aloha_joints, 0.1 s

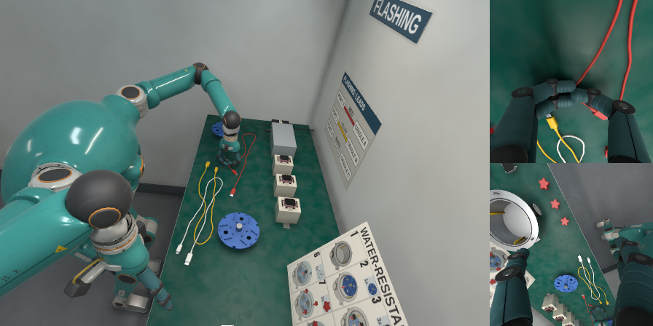R joints 118 118 -56 112 120 -116 -123, 337 -428 277, -1 0 -100, -90 43 0, 126, tips 0 -75 146, 12 74 147, -12 74 147. L joints 109 79 -87 115 93 -75 -140, 471 237 0, -1 -1 -100, 94 -34 0, 0, tips 0 7 130, 12 -3 131, -12 -2 130. Torso joints 369. Base. Camera 499 -630 769, 4 76 -65, 99 3 10
[1.907, 1.372, -1.517, 2.008, 1.627, -1.305, -2.436, 0.00, 0.000, 0.007, 0.130, 0.012, -0.003, 0.131, -0.012, -0.002, 0.130, 2.068, 2.051, -0.984, 1.956, 2.095, -2.021, -2.148, 1.00, 0.000, -0.075, 0.146, 0.012, 0.074, 0.147, -0.012, 0.074, 0.147, 0.369, 0.000, 0.000, 0.000]

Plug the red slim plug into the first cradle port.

[1.906, 1.372, -1.516, 2.008, 1.625, -1.306, -2.435, 0.00, 0.000, 0.002, 0.125, 0.012, 0.002, 0.128, -0.012, 0.003, 0.128, 2.068, 2.051, -0.984, 1.956, 2.095, -2.021, -2.148, 1.00, 0.000, -0.075, 0.146, 0.012, 0.074, 0.147, -0.012, 0.074, 0.147, 0.369, 0.000, 0.000, 0.000]
